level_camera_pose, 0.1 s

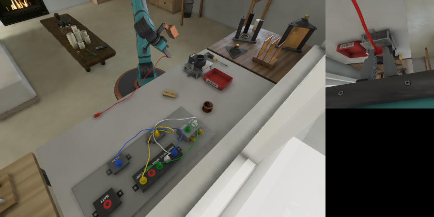R 26 562 862, 56 82 16, -50 17 85, 13. Camera 1533, -1 78 62, 100 1 0
R507640466556582516450517585013

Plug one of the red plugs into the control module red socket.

R504632450541591494481515597000
